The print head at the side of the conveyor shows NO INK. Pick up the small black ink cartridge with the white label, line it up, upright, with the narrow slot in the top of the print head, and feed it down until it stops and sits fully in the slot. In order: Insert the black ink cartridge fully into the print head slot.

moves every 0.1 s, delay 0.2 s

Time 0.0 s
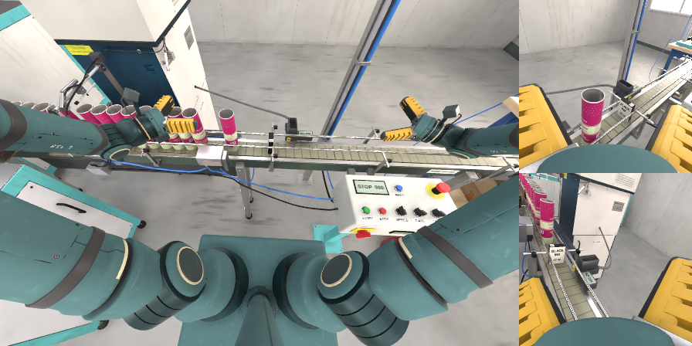C559 R604595359421507561553458574087e603536280 L444585354572510569569504428087e416515267

hold
L505498498498501500500
L513495495494503499500
L524491492490504500500
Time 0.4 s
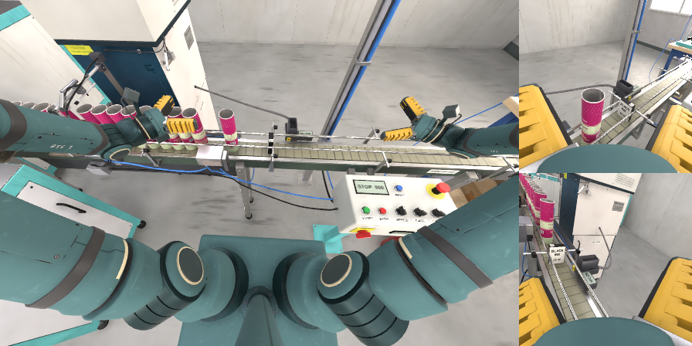C559 R604595359421507561553458574087e603536280 L444585354572511569569504427087e416515267

L533488490486505501500
L537489490484504504500
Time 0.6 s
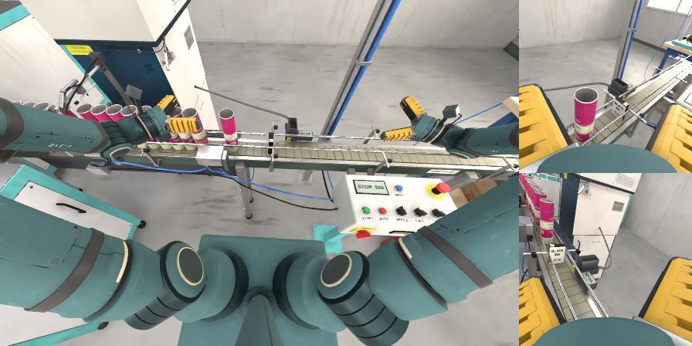C559 R604595359421507561553458574087e603536280 L448584353574514566567499426087e417514265

L538492493484502507500
L538497497485500508500
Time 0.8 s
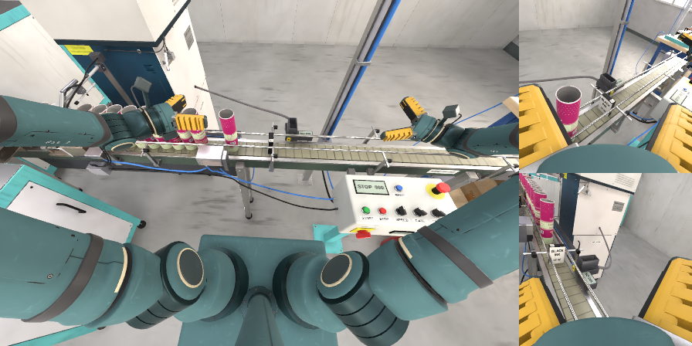C559 R604595359421507561553458574087e603536280 L456581351576522561564492424087e420512261

L538503500486498510500
L537509505487495511500
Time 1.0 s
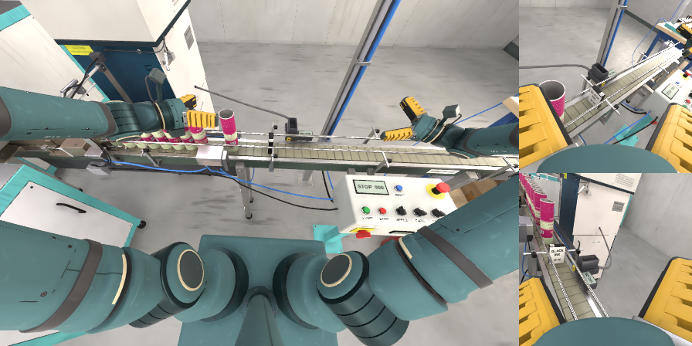C559 R604595359421507561553458574087e603536280 L464580349575534557564486424087e422511256

L536514509488492511500
L535519513490489510500
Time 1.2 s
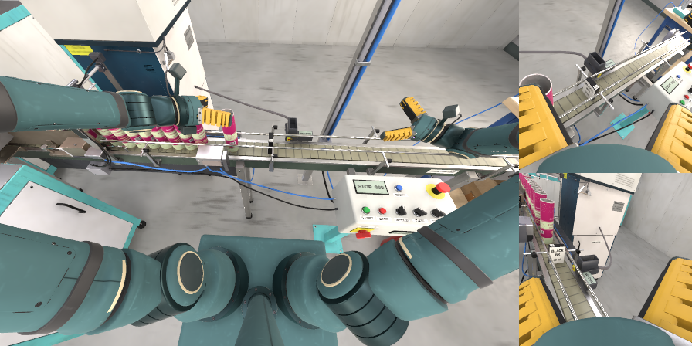C559 R604595359421507561553458574087e603536280 L472581350570545555567484427087e424510255

L535524517492488509500
L532526519494487508500
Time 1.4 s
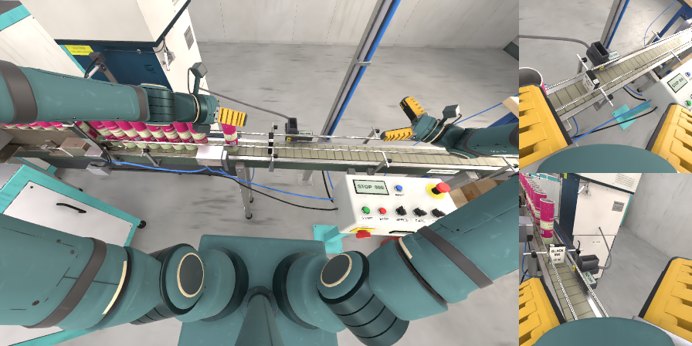C559 R604595359421507561553458574087e603536280 L480584352563555555573483434087e424510258

L528527519496487507500e497515550
L525527518497487506500e497520552
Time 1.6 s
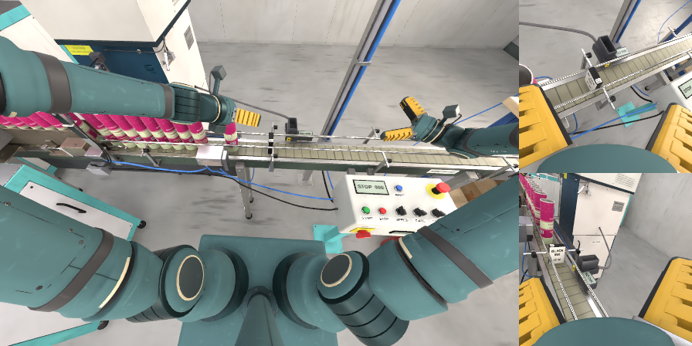C559 R604595359421507561553458574087e603536280 L488590356554562557579485441087e425511266

L524528522499485504500e505523555
L526531523500484503500
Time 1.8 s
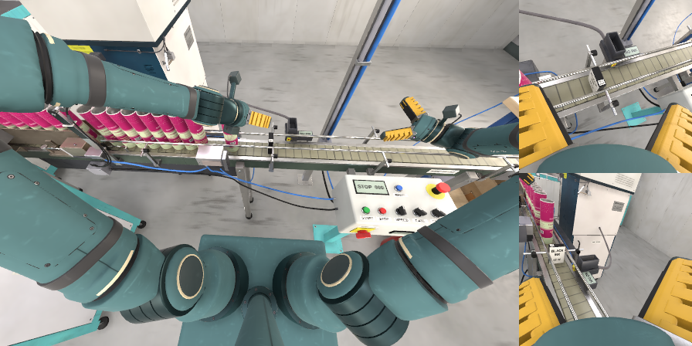C559 R604595359421507561553458574087e603536280 L494596360545566560586488450087e425514277

L526531523502483503500
L524532522504482504500
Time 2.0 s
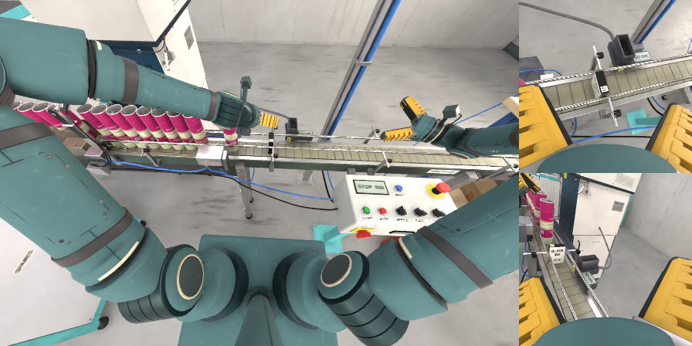C559 R604595359421507561553458574087e603536280 L498600364538568563590489457087e426519289

L521530520506483504500
L519527518507485504500
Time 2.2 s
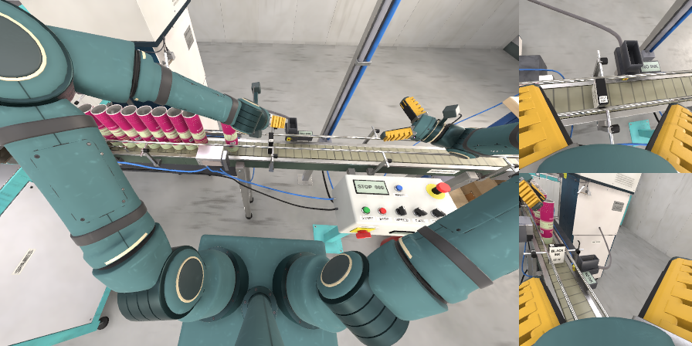C559 R604595359421507561553458574087e603536280 L504607369528568568595492469087e430525301

L514521514506488503500
L509515510504492502500
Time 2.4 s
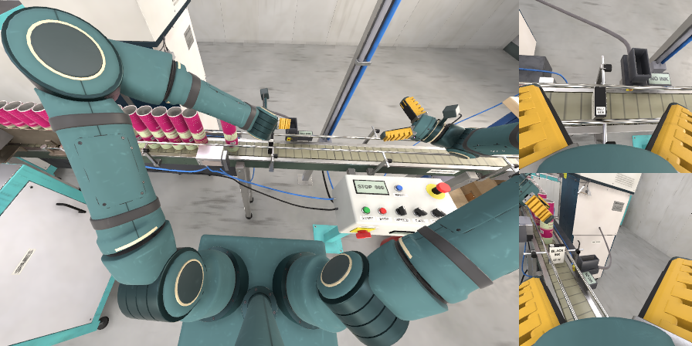C559 R604595359421507561553458574087e603536280 L510615374515565575599496484087e437532311

L504508505502496502500
hold
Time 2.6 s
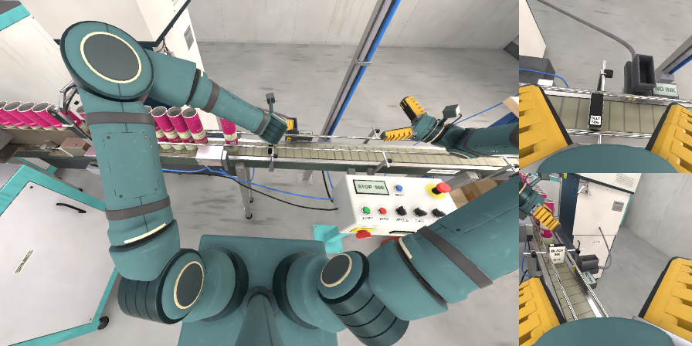C559 R604595359421507561553458574087e603536280 L512619377508562578600499491087e443537317

hold
L499500499500500500500
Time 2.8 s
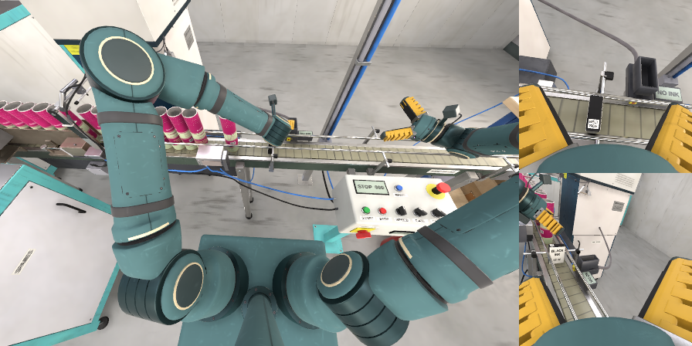C559 R604595359421507561553458574087e603536280 L513620378505561579600500494087e446539320

hold
L500506501499500500487
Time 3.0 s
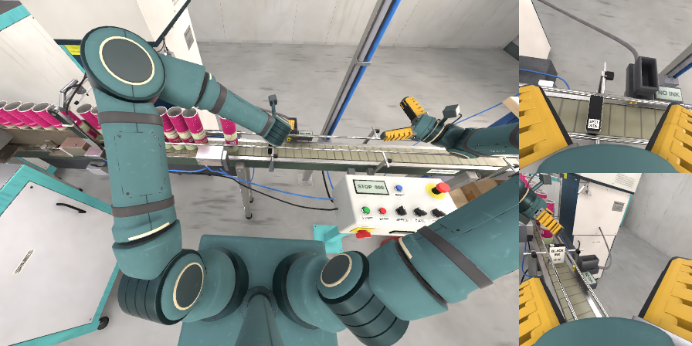C559 R604595359421507561553458574087e603536280 L513620378505561579600500494087e446539320

L499516502498500500500
L498526504496499500464
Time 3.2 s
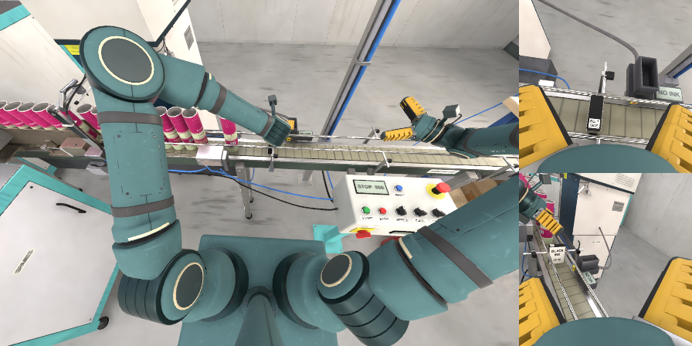C559 R604595359421507561553458574087e603536280 L513620378505561579600500494087e446539320

L498535505495499500500
L498536504495500500500
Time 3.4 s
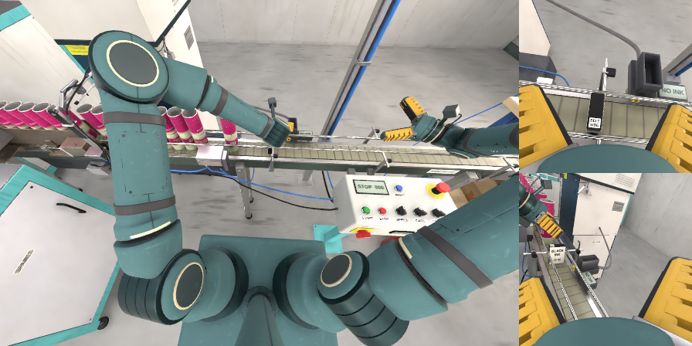C559 R604595359421507561553458574087e603536280 L513624378505563578600500494087e446541321

L498534503
L498527503499500500500
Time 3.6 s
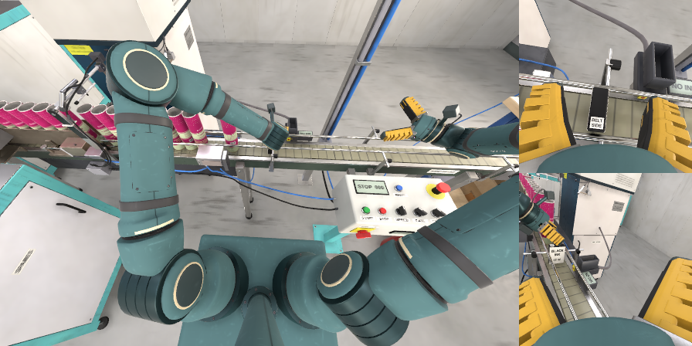C559 R604595359421507561553458574087e603536280 L512632379504566575600500495057e447545324

L498520502
L499511501499500500460
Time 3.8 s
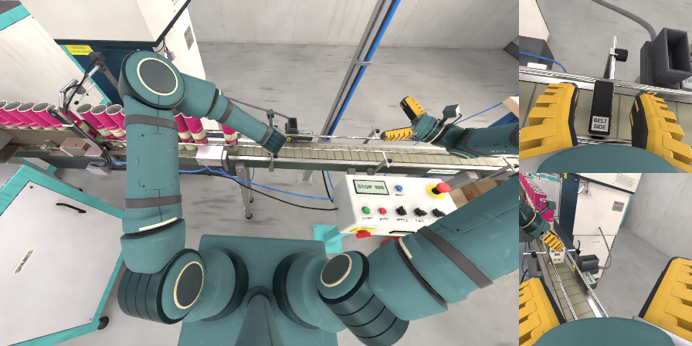C559 R604595359421507561553458574087e603536280 L512639380504567574600500494052e448550327

L500504501500500500460
L500500500500500500460
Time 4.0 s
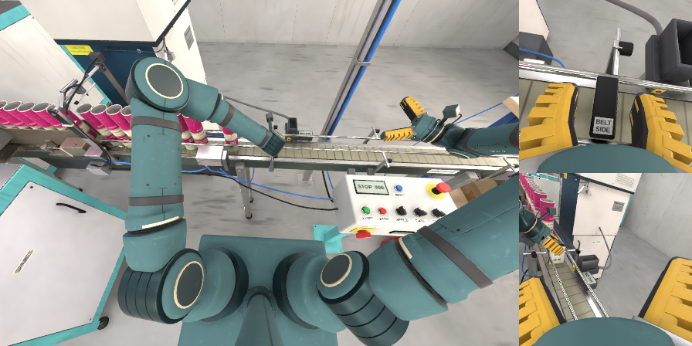C559 R604595359421507561553458574087e603536280 L511643380504567574600500495052e449553329

L500499500500500500460
L500499500500500500477
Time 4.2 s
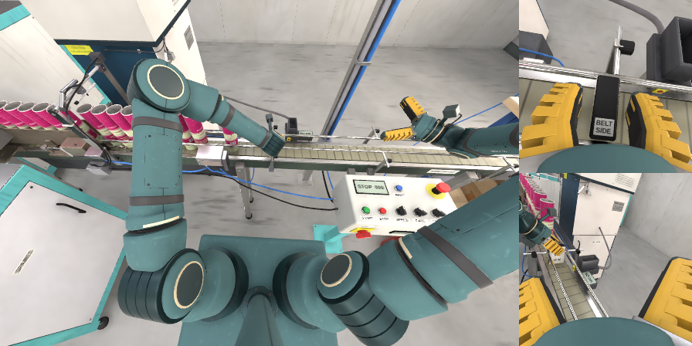C559 R604595359421507561553458574087e603536280 L512643381504567574600500495034e449554330

hold
L500501500
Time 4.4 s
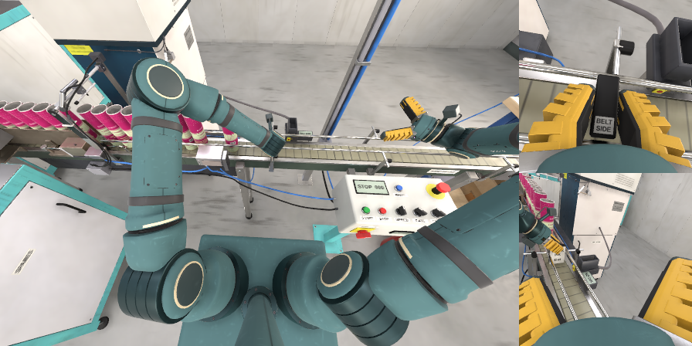C559 R604595359421507561553458574087e603536280 L512643381504567574600500495021e449554330

hold
hold
L500488500
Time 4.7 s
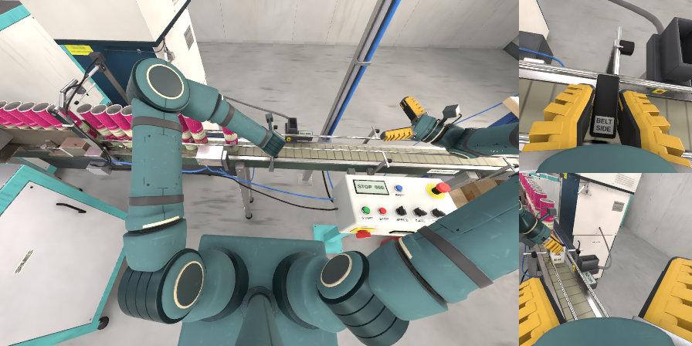C559 R604595359421507561553458574087e603536280 L512643381504567574600500495020e449553330

L500474500
L500460500
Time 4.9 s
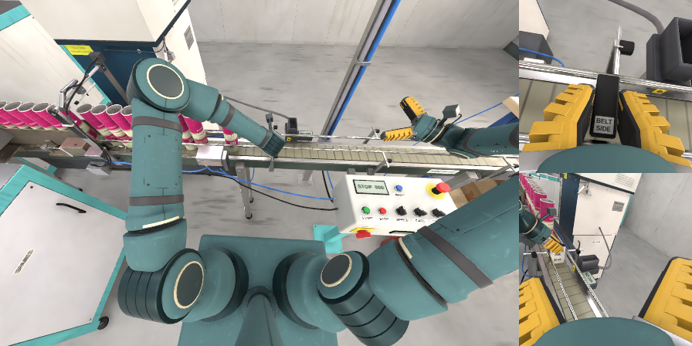C559 R604595359421507561553458574087e603536280 L511643380504567574600500495020e449553330

L501455500
L507454506
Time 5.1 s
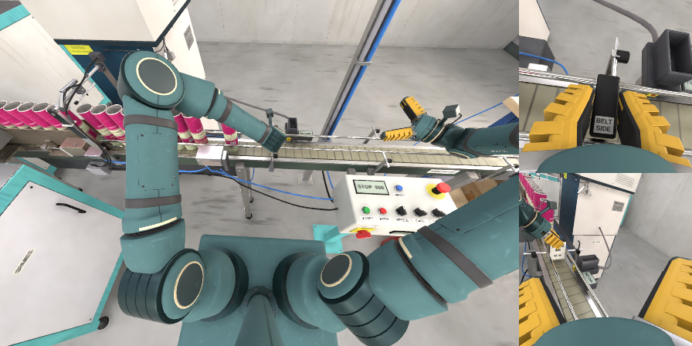C559 R604595359421507561553458574087e603536280 L511636380504567574600500495020e448550327

L515459512
L525475521
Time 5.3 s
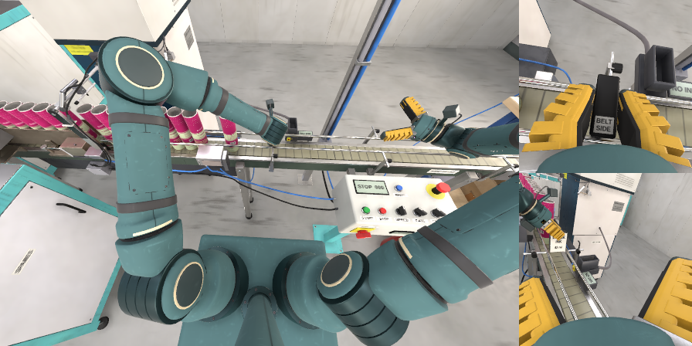C559 R604595359421507561553458574087e603536280 L512626381504567574600500495020e446543323

L534489528
L537498532
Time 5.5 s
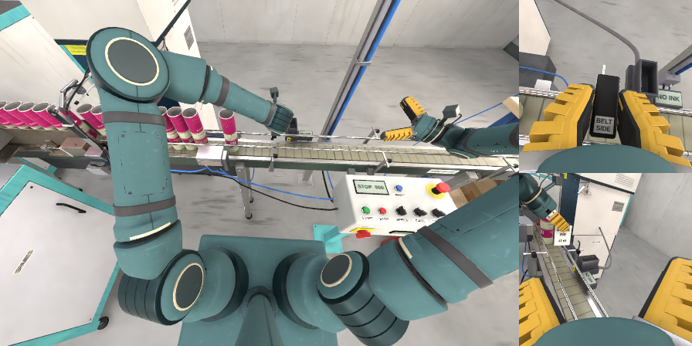C559 R604595359421507561553458574087e603536280 L516617384504567574600500495020e448539320

L536500531
L532503527
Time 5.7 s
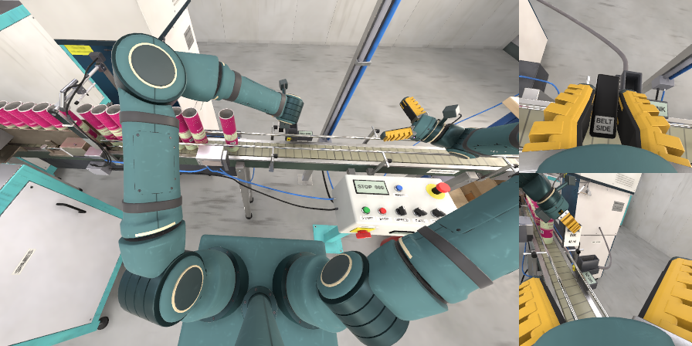C559 R604595359421507561553458574087e603536280 L524616391504568574600500495020e453542322

L526507522
L516512514
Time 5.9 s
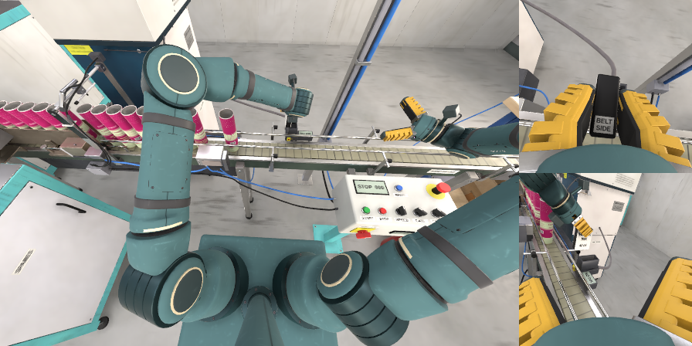C559 R604595359421507561553458574087e603536280 L532616398504568574600500495020e460547326

L507514507
L502509502
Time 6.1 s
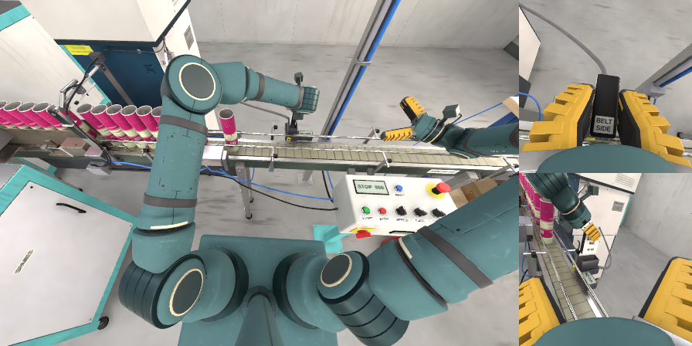C559 R604595359421507561553458574087e603536280 L537618402504568574600500495020e466551328

L500503500
hold
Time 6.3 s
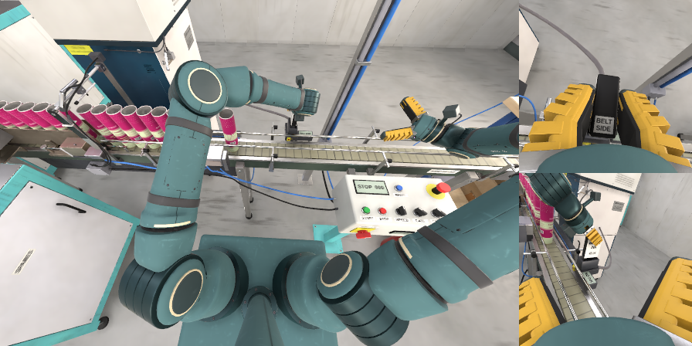C559 R604595359421507561553458574087e603536280 L538621403504567574600500495020e468554329

hold
hold
L500502500
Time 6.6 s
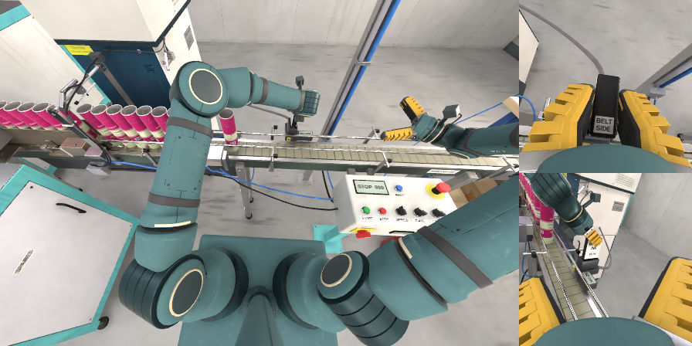C559 R604595359421507561553458574087e603536280 L538621403504567574600500495020e468555329

L500504499
L500505500
L500505500
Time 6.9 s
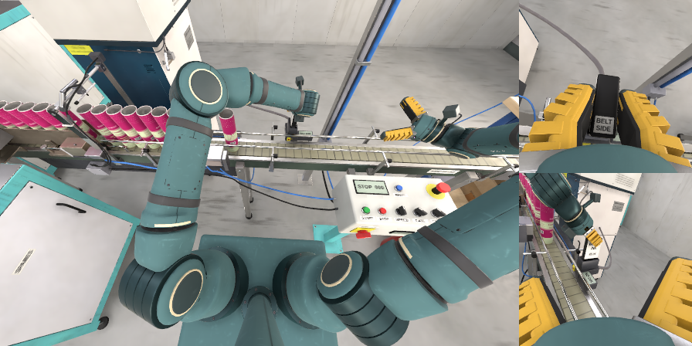C559 R604595359421507561553458574087e603536280 L538622403504567574600500495020e468555329

L500505500
L500506500
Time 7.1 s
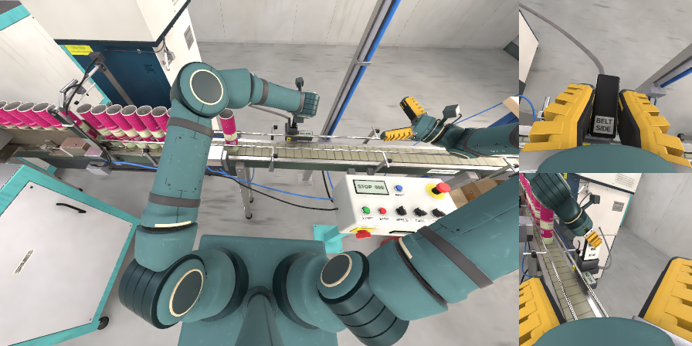C559 R604595359421507561553458574087e603536280 L538623403504567574600500495020e468555330

L500506500
L499505500
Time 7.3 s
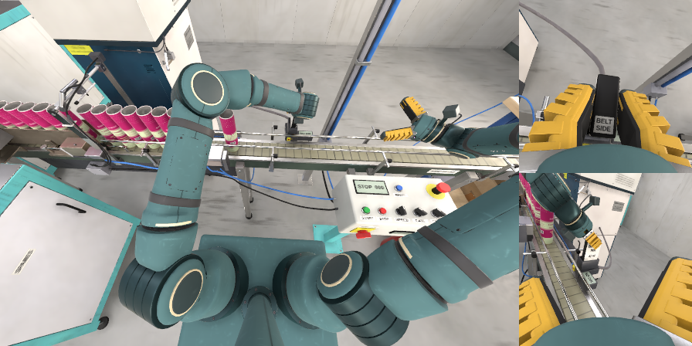C559 R604595359421507561553458574087e603536280 L538624403504567574600500495020e469556330

L500505499
L500505499
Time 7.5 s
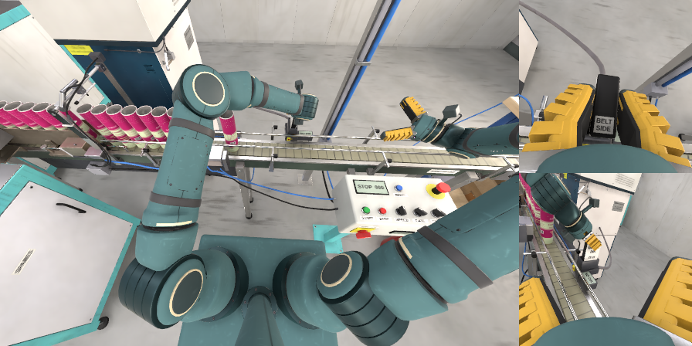C559 R604595359421507561553458574087e603536280 L538626403504567574600500495020e469557330

L500505500
L500505500
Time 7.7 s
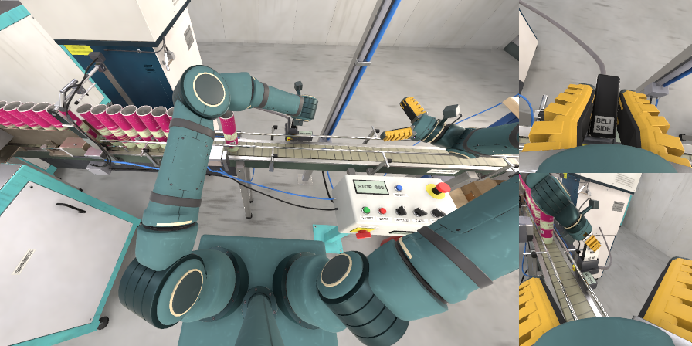C559 R604595359421507561553458574087e603536280 L538627403504567574600500495020e469557330

L500506500
L500506500
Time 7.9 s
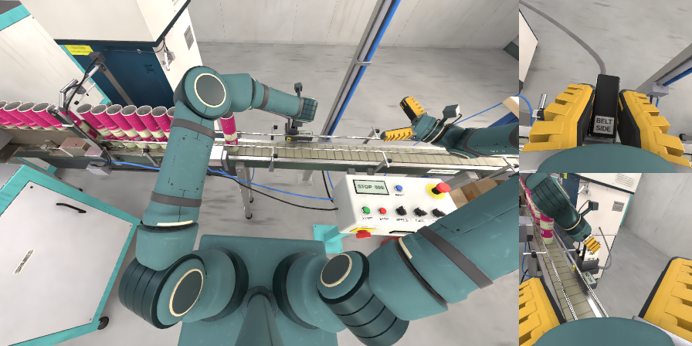C559 R604595359421507561553458574087e603536280 L538628403504567574600500495020e469558331

L500505500
L500504500
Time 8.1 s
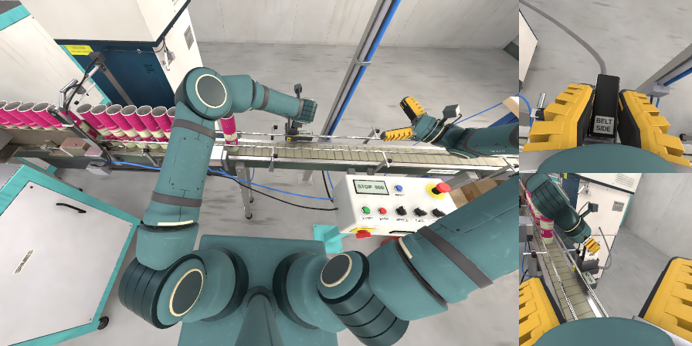C559 R604595359421507561553458574087e603536280 L538629403504567574600500495020e469558331

L500504500
L500503500
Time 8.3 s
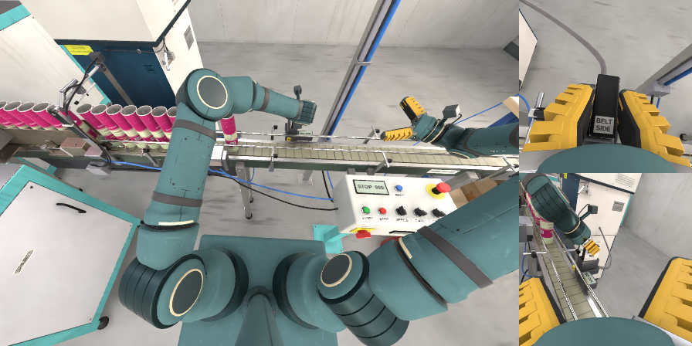C559 R604595359421507561553458574087e603536280 L538630403504567574600500495020e469559331

L500503500
L500505500
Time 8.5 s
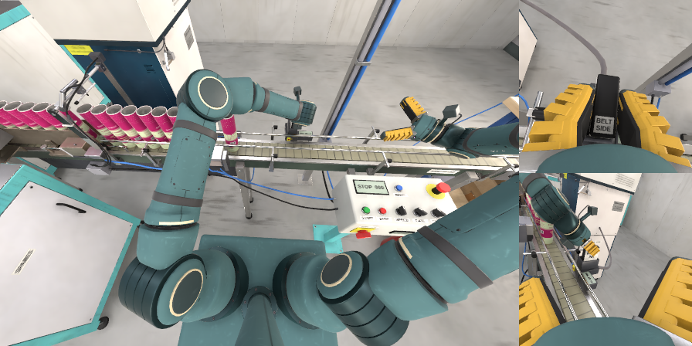C559 R604595359421507561553458574087e603536280 L538631403504567574600500495020e470560331

L500500500
hold
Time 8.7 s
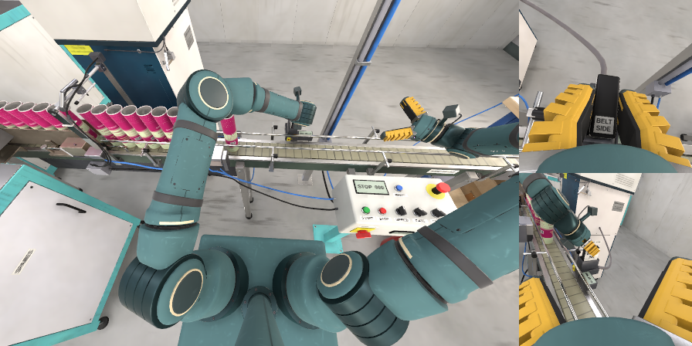C559 R604595359421507561553458574087e603536280 L538631403504567574600500495020e470560332

hold
hold
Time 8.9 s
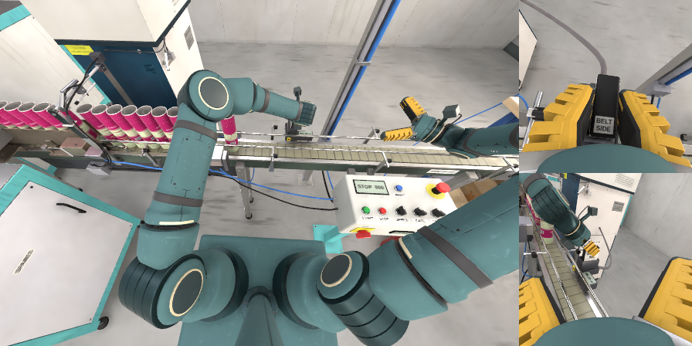C559 R604595359421507561553458574087e603536280 L538631403504567574600500495020e470560331

hold
hold
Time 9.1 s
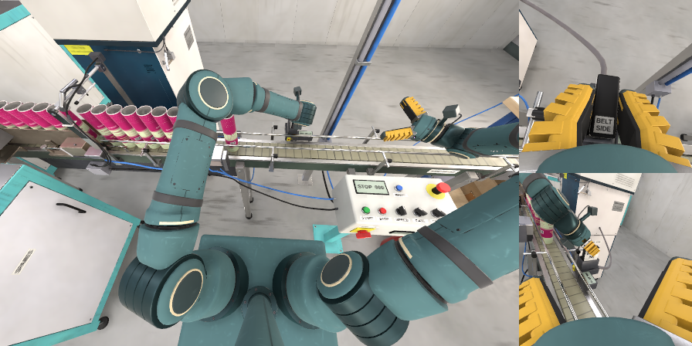C559 R604595359421507561553458574087e603536280 L538631403504567574600500495020e470560331

L500500500500500500533
hold
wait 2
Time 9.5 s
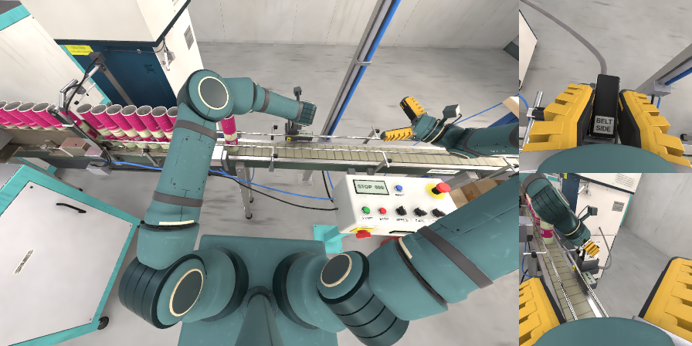C559 R604595359421507561553458574087e603536280 L538631403504567574600500495020e470560331

hold
hold
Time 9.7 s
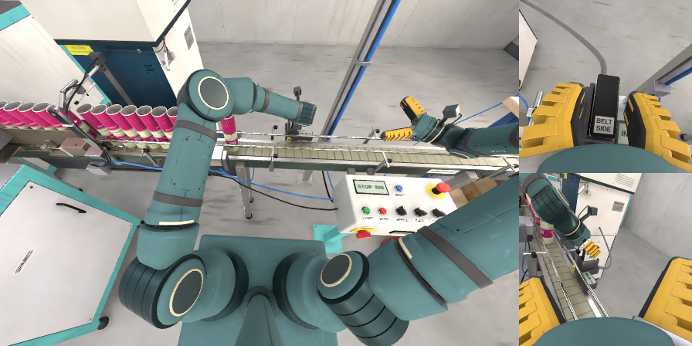C559 R604595359421507561553458574087e603536280 L538631403504567574600500495049e470560331

L500498498500500500512
L500489493501500500500
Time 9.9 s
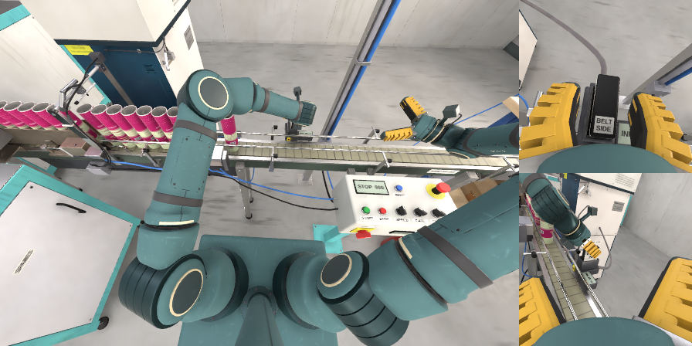C559 R604595359421507561553458574087e603536280 L538631403504567574600500495049e470560331

L499479486502500500521
L499472478502500500500
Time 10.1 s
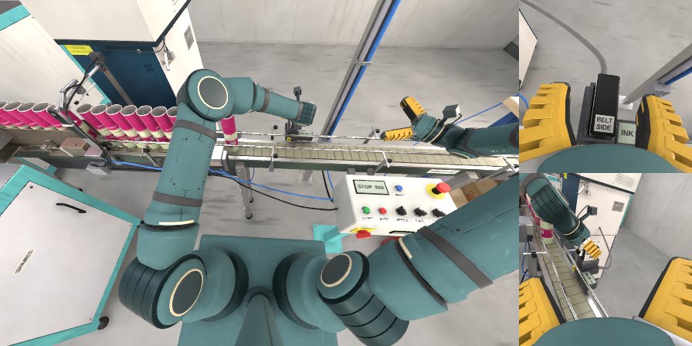C559 R604595359421507561553458574087e603536280 L538631402504567574600500495062e470559331

L499468471502500500509
L498469468503500500500
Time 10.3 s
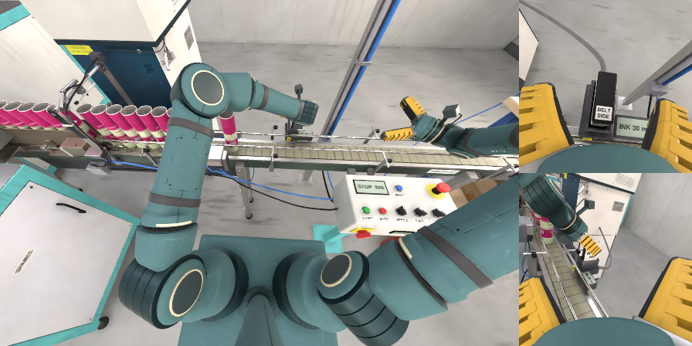C559 R604595359421507561553458574087e603536280 L537625399504566575600500495083e468556330

L498474470503500500500
L499480475
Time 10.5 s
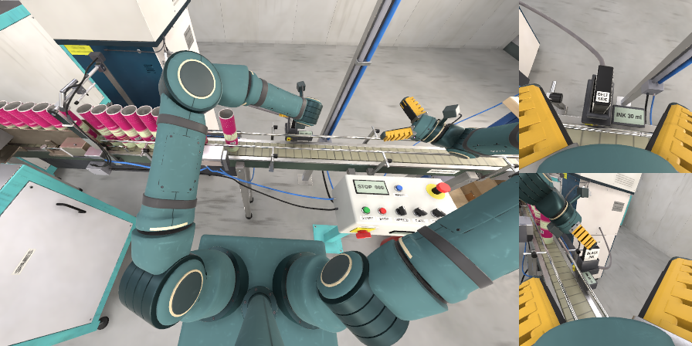C559 R604595359421507561553458574087e603536280 L537618392504564576600500494087e466549326

L499487482501500500500
L500494491
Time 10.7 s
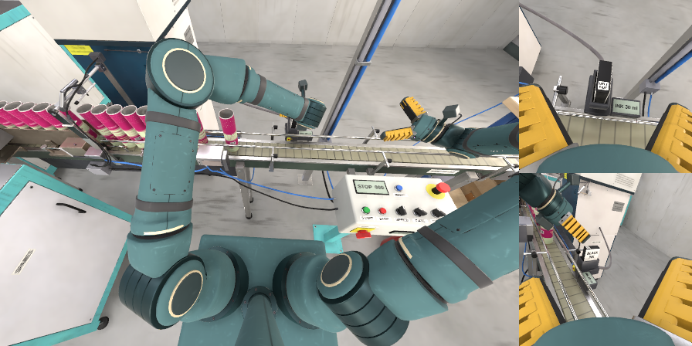C559 R604595359421507561553458574087e603536280 L537613385505562578600500494087e465543323

hold
L500500500
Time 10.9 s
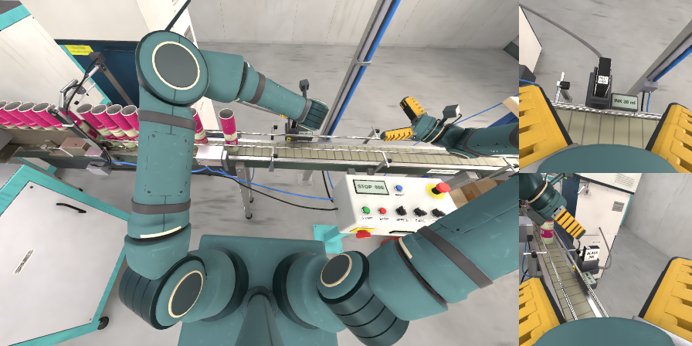C559 R604595359421507561553458574087e603536280 L537610382505562578600500494087e464540321

hold
hold
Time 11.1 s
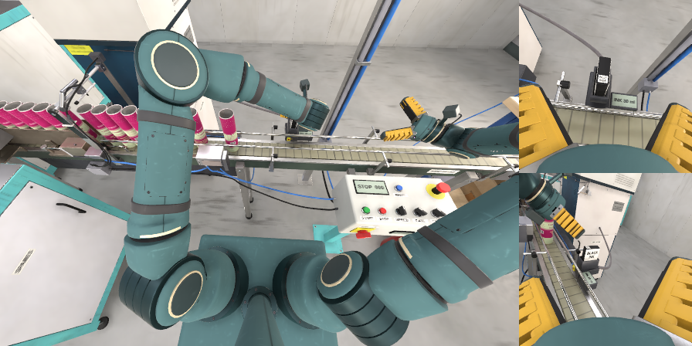C559 R604595359421507561553458574087e603536280 L537610382505562578600500494087e464540320

hold
hold
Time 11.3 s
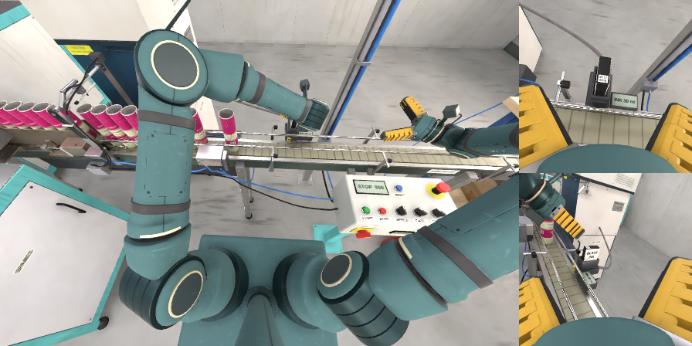C559 R604595359421507561553458574087e603536280 L537610382505562578600500494087e464540320

hold
hold
